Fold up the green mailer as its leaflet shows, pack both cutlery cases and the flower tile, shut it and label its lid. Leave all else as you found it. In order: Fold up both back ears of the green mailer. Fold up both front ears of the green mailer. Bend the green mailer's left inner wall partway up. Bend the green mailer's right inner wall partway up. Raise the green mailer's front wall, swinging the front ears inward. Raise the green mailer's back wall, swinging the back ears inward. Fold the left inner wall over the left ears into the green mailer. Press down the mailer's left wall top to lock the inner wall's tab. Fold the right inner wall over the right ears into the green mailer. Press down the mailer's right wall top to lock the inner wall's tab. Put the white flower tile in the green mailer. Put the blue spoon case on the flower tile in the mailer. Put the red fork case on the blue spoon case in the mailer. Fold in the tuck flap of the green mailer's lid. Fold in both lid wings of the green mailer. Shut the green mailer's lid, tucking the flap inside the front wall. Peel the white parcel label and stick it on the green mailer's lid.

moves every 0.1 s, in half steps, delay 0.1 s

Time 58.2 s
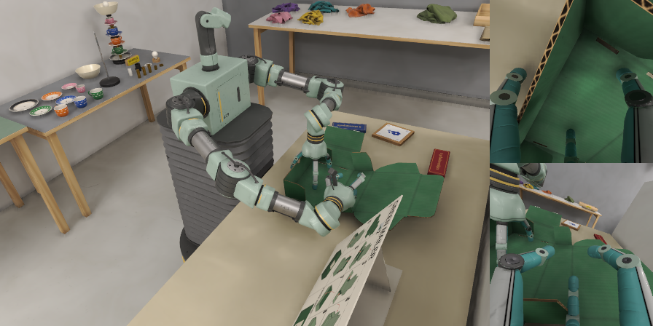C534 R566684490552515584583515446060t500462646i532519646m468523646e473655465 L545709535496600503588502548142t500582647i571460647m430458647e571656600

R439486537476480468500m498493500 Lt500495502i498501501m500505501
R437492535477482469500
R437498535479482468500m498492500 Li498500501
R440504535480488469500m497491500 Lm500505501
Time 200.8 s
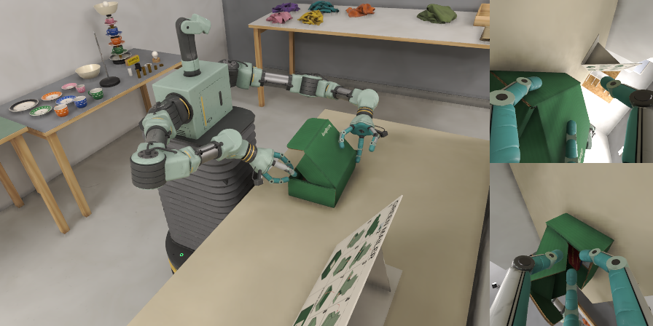C534 R518681499579561507457548576030t500477647i520512646m480512646e417632452 L585686533466542416568450447100t500558646i550470646m450471646e555663633

R491494490
Li500500501
hold
hold
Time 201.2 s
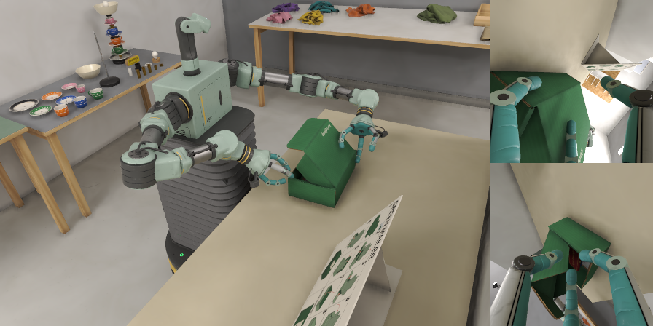C534 R517681498579561507456548576030t500477647i520512646m480512646e415632452 L585686533466542416568450447100t500558646i551471647m450471647e555663633

Li500501500
Lm501498499
R500496503 Li499501500
R501496504
hold
Lm500497500
hold
R499498501
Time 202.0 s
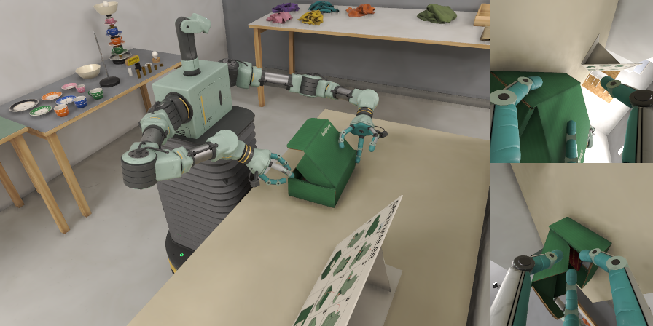C534 R518681498579561507456548576030t500477647i520512646m480512646e416632452 L585686533466542416568450447100t500558646i550471647m450471646e555663633

hold
R500488500503506503500t500505500i496498500m503498500
R500460500507516510500
R503430500511528517500t500505500i496497500m503497500
R503410503512536522500t500505500i496497500m504497500e540412517
R502406509514540525500t500505500i496497500
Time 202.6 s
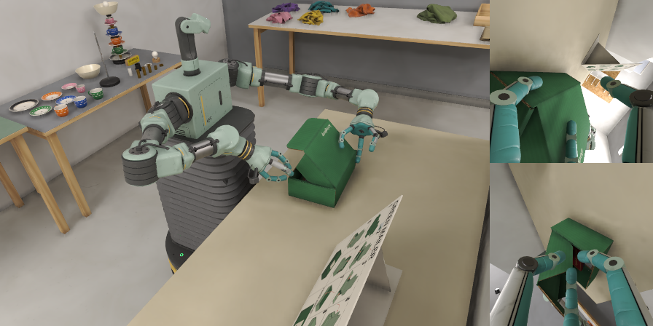C534 R518673497575566501463541583020t500483647i516509647m484509646e419625454 L585686533466542416568450447100t500558646i550471647m450471646e555663633

R503414524514542525500t500505500i496498500m504498500
R506424543516542526500t500505500i495498500m504498500
R510438567516542526500t500505500i495498500m504498500
R513450586514540525500t500505500i495497500m504498500
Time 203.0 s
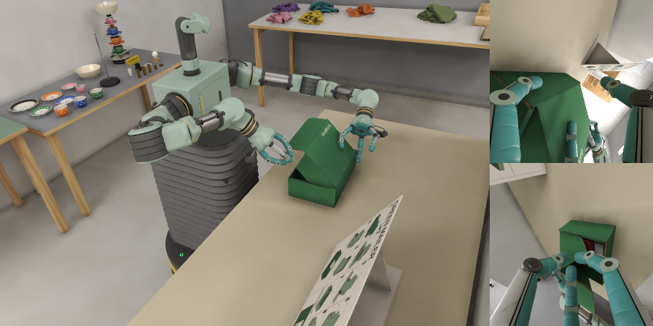C534 R519661502564576491478529593009t500489647i511506647m488507647e430609459 L585686533466542416568450447100t500558646i550471647m450471646e555663633

R519462601513536523500t500505500i495497500m504498500e618418576
R526472612511530517500t500505500i495497500m504498500
R535484622508522515500t500504500i495497500m504498500
R542492629505514509500m504497500
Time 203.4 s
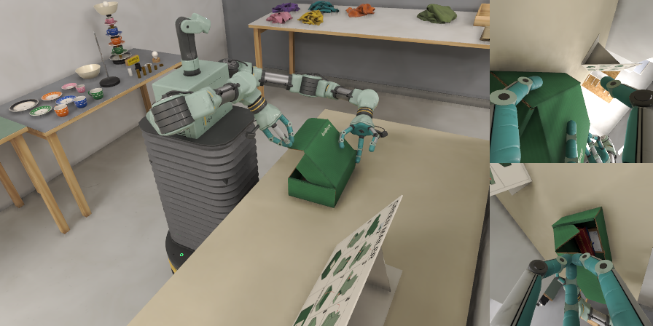C534 R522656519553584486492521597001t500493648i507505648m492505647e449597472 L585686533466542416568450447100t500558646i550471647m450471646e555663633

R546498634504510507500i497498499
R549500634504508504500t500506497i493495496m505497497
R549500634504508504500t500505497i494496496e607482614
R549500634503508503500 Lm501497500
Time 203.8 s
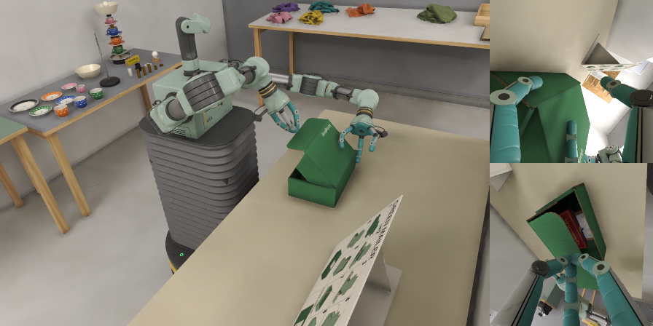C534 R530656540549586485497519598000t500494648i506504648m493504647e468593488 L585686533466542416568450447100t500558646i550471647m449471647e555663633

R549500637503506503500t500506497i493495496m505497497
R542500621503506503500
R527500583
Rt500505497i493496496
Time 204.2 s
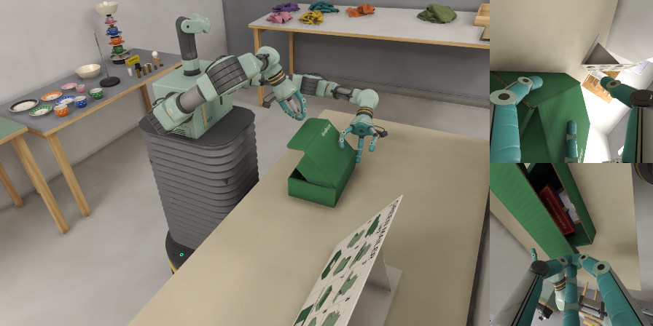C534 R537657558547587484500518598000t500494647i506504648m493504647e480591507 L585686533466542416569450447100t500558646i550471647m450471647e555663633

hold
Ri494496496
hold
hold
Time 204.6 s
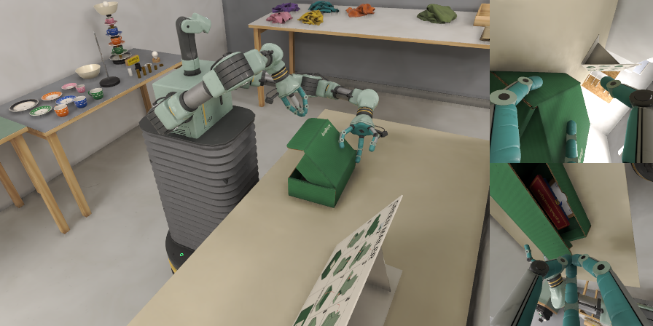C534 R538657561546587484501518598000t500494647i506504648m493504647e481592508 L585686533466542416569450447100t500558646i550471647m450471647e555663633

hold
hold
R497498497
Rt500504497i494497496
hold
Rt500504498i494497497
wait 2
R500510494
R502524490 L494498500500500500500
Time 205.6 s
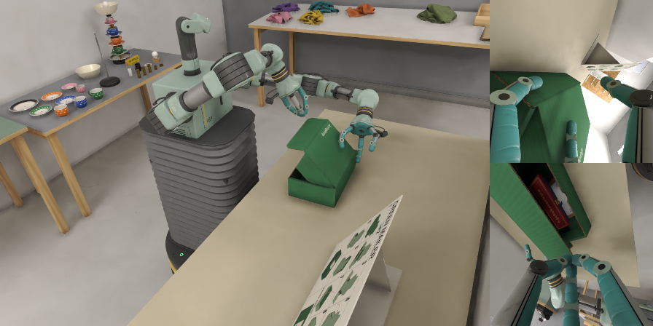C534 R538657561546587484501518598000t500493647i506504648m493504647e481592508 L585686533466542416568450447100t500558646i550471647m450471647e555663633

R508532488 L493498501
R510534488 Lm501498500
R510536491 L493498501500500500500
R509538492 Li500500499
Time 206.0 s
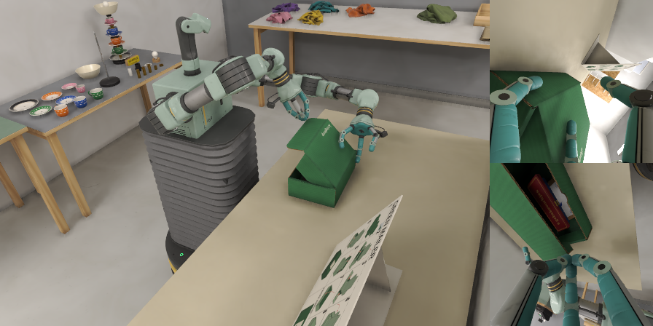C534 R540662559546587484501518598000t500493647i506505648m493504647e483595506 L585686533466542416569450447099t500558646i550471647m450471647e555663633

R510538493
R516536491i495497497 Li500499499m500497500
R522534488 Lm500496500
R526532484 Li500498500
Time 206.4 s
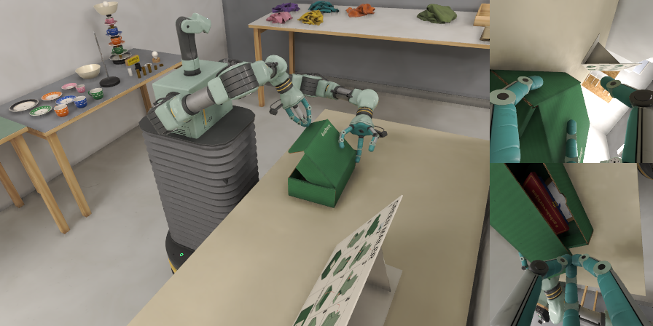C534 R542668558546587484501518598000t500493647i506505648m493504647e485600506 L584686533465542416569450447099t500558646i550472646m451472647e555663633

R528530483499500499500t500503498
R529524482499500496500i495498497 Lm499496500
R528520483495500491500 Li500498500
R523518484494500487500t500510494i486492490m514492491
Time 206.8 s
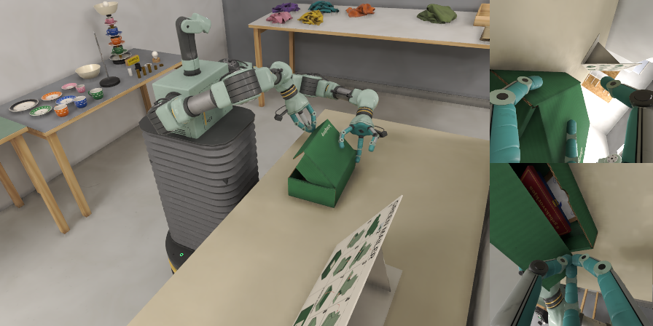C534 R547674555547586483501518598000t500494646i506505647m493504647e487603505 L584686533466542416569450447099t500558646i551472646m451472647e555663633

R510524491t500517489i477487482m523487483 L491498502498504491500m499495500
R497534500t500520487i473485478m526485479 L486498505494508484500i499498500
R487544506497500494500t500520487i474484478 L483500508491512476500
R484548509 L483500508490512474500m498494500
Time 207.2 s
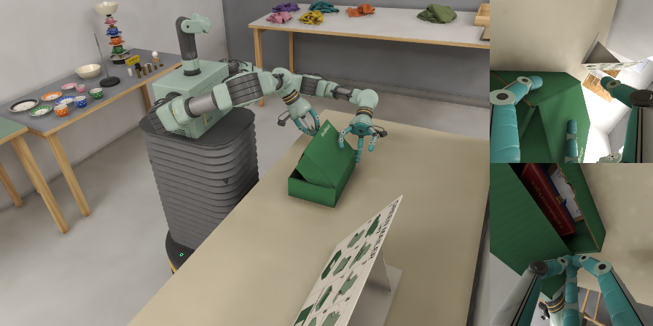C534 R548678554551584481502521598000t500495645i505505646m494504646e489606506 L583686533465542416564445446099t500558646i550471646m451473647e555663634

R484546509497500494500t500520487i474484478e515522511 L483500508490512474500
R484544506497500494500 L483502508490512474500m497492499
R484538506497500494500i473483478 L483502508491512476500i500499501
R484532506497500494500 L484504509491512476500m497491499
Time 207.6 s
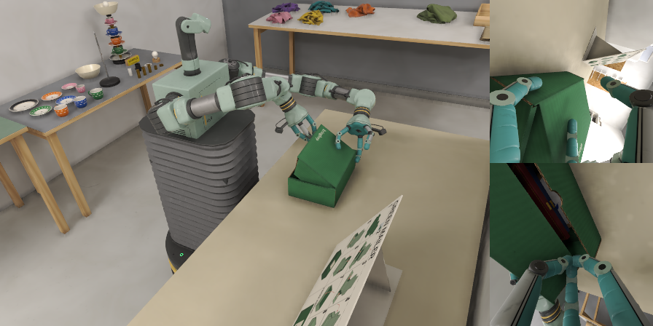C534 R547685555554582480502522597000t500496645i505505646m494504646e491609508 L582686534466542416554435446098t500558646i550470646m451474647e555665637

R484522506497500494500t500521488i473482478 L485504508491512478500i500501500m496490499
R483510508497500494500 L485504508494510481500m496489499
R475482512 L488504505496508487500m496487499
R470450511
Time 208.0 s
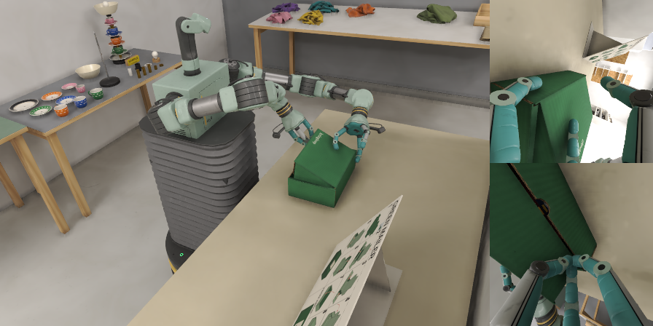C534 R544689557556580479503523597000t500496646i505505647m494504646e492610509 L580686535466542416544428447098t500558646i550471647m451476647e555666639

R469410496505500509500t500521486m525484479 Lm495485499
R473390476509500519500 Lm498486499
R482406471512500519500 Lm501488499
R490442480 Lm505491499
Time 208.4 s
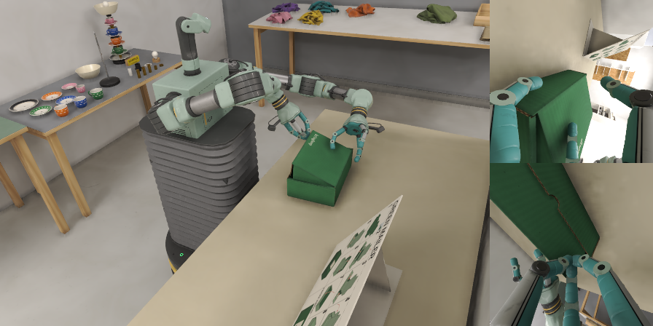C534 R540676556552583481502521598000t500496646i505505647m494504646e486602504 L580686536465542416542427446104t500558646i550471647m444469646e555666639

Rt500518488i476484480m522487482 Lm506491499
Rt500512493i483489488m515491490 Lm507492500
Rt500505497i492494495m507496496 L499504501499500496500m508493500
Rt500502498i496496497m503498498 Lm509493500
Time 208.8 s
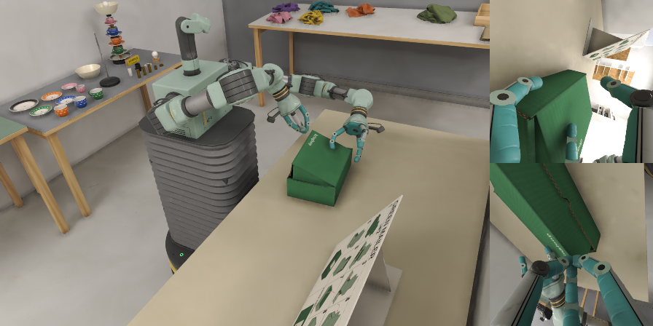C534 R539672554549586483501519598000t500495646i505505647m494504646e484601503 L580686535465542416542427446104t500558646i550471647m444468646e555666639

Rt500502498i495497497m503499498 Lm510494501
Ri495497497 Lm511494501
Lm511494501
Lm512494500
R499500499 Lm511494500
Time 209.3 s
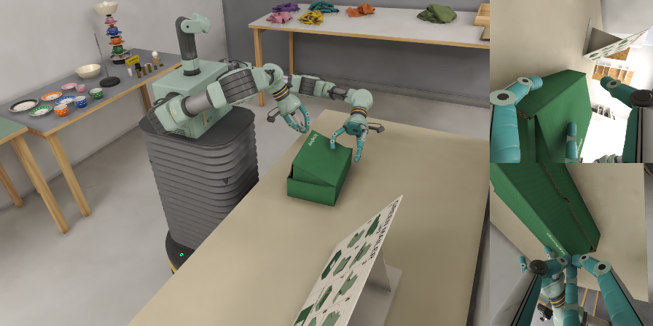C534 R539672554549586483501519598000t500494646i506505647m492505647e484601503 L580686536465541416542427446101t500558646i550471647m448470646e555666639

Lm511494500
Lm510494500
Lm510494500
R499498499 Lm509494500
Rt500503498
hold
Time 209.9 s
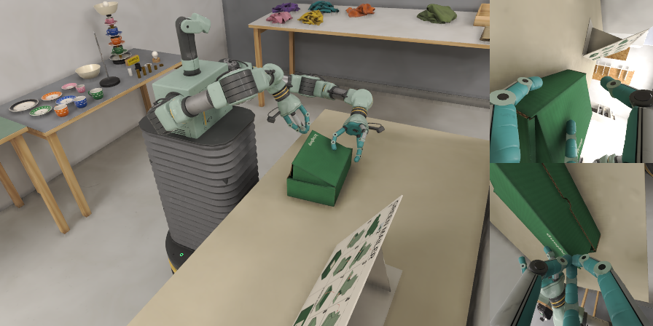C534 R540672554549586483501519598000t500494646i506505647m492505647e484601502 L580686536465541416542427446099t500558646i550471647m451471647e555666639

R505496487500498503500m505498498 Lm507494500
R517494465504494507500
R528492445506492513500
R537492431508490515500e476518446 Lm506494500
R526508436508492515500
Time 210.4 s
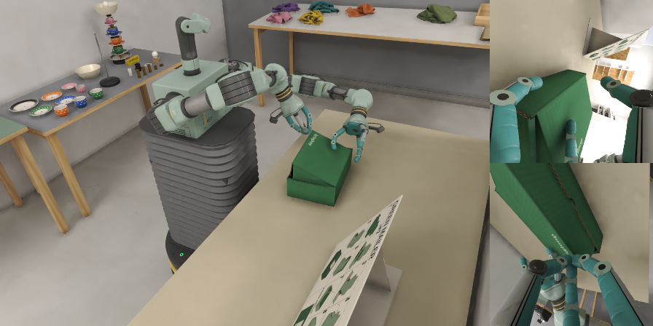C534 R542671549546588486498517599000t500493646i506505647m493505647e482603497 L580686536465541416542427446099t500558646i550471647m452471647e555666639

R504536453507494510500 Lm505494500
R486556472505496509500 L501498499
R479556489504498510500 L504492496
R482548498505500512500 L517480506m504494499
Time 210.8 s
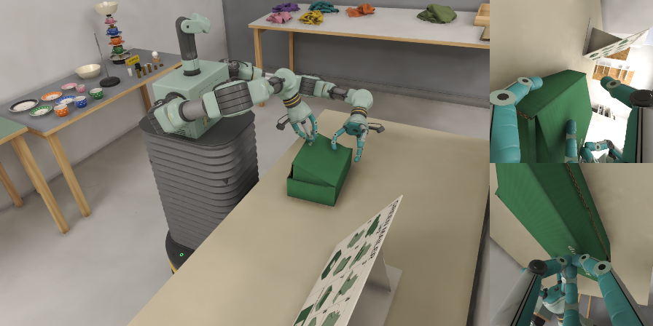C534 R543678542540591491493513599000t500493646i505505647m492505647e480608491 L580687535465542416542427446099t500558646i550471647m454468647e555666639

R486540502506500513500 L531468531m502496499
R489538502506500513500m504498498 L545458562m496504500
R490536501506500513500i496497498 L553454587m494506500
R491534502506500513500 L546446601
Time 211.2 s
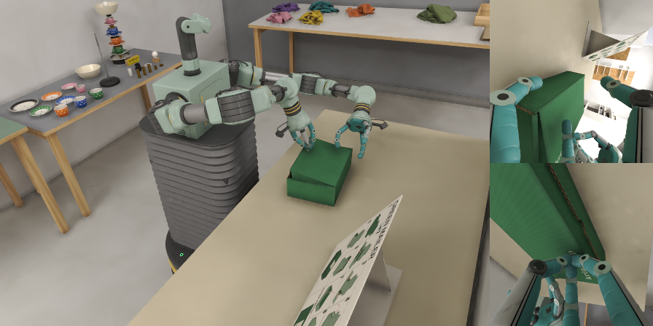C534 R542684542533594494492509599000t500493646i505505647m492504647e482612490 L586682543466542416541426446099t500558646i550471647m453469647e556662641

R493534501505500512500 L530434605
R496528501504500510500t500503498 L513438588
R497520500i496498497 L500456557
R497512500
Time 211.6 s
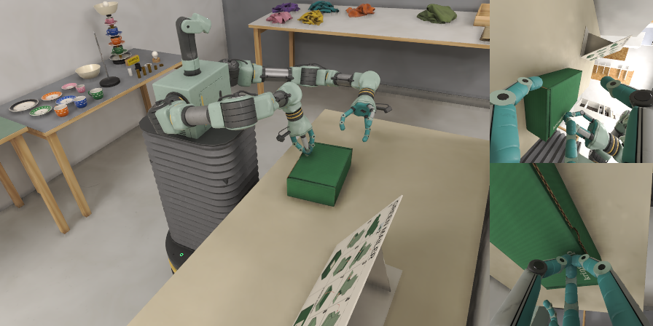C534 R541689543528596496492506599000t500493646i505505647m492504647e483616490 L591673556466542416541426447100t500558646i550471647m450471646e556656651

hold
Rt500503498i497499498
hold
hold
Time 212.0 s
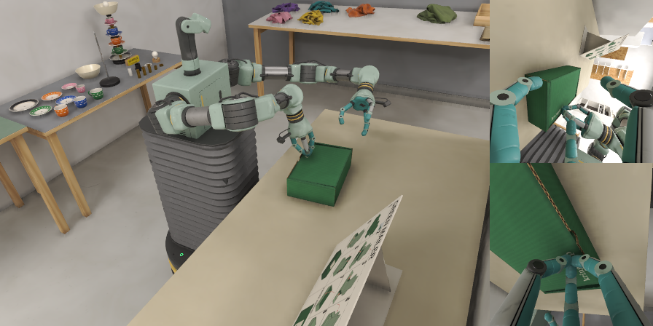C534 R541690543527596497492506600000t500493645i505505646m492504647e483617490 L591672558466542416541426446100t500558646i550471647m450471646e556656651

hold
Rt500502499
Rm504499498 L499496499
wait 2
L497496500
hold
Rm503499498
hold
R497478497501502499500t500500499i500500499m502500498
R495440491t500491501i508505501m494504500
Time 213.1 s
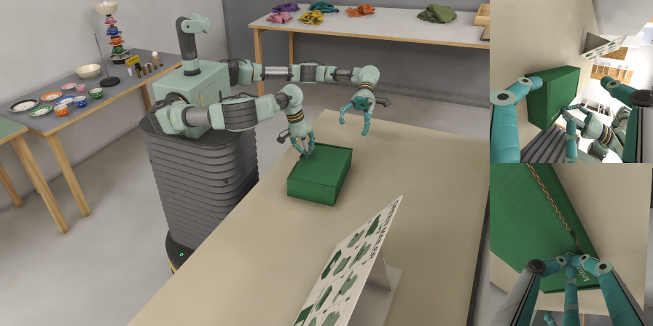C534 R541690543527596497492506600000t500493645i505505646m492504646e483617490 L591672558466542416541426446100t500558646i550471647m450471646e556656651

R492418467506510497500t500481501i517510502m486509501
R483424431512520495500t500480501i518510501m484510501
R475452395519530491500m488507501
R469476368523536490500t500495500i507503500m495503500
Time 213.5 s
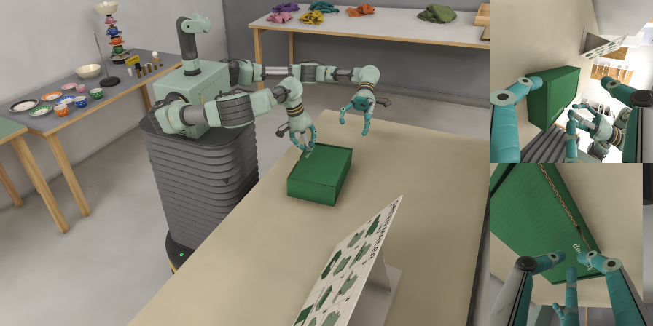C534 R540680537528596498498502600033t500474646i520514647m479512647e476612483 L591672558466542416541426446100t500558646i550471647m450471646e556656651

R467486357526540490500i502500500e393530397
R467488357526542490500t500501500
R466490358524542491500
R466490358524542491500i499499500
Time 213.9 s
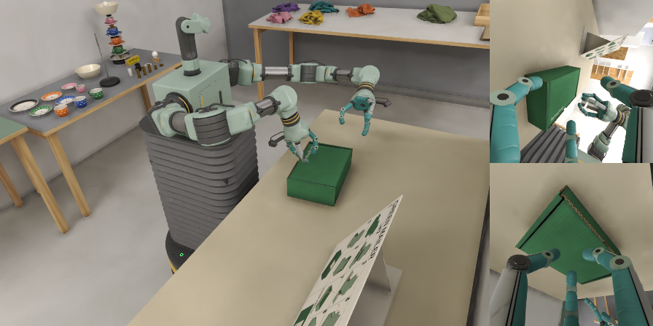C534 R535677512535594505522486597039t500472646i524515647m477514647e458617467 L591672558466542416541426446100t500558646i550471647m450471646e556656651

R467490357524542491500t500501500m500499500
R467490354524542491500
R467492357523542490500t500501500i499499500m501499500
R467492357525542488500
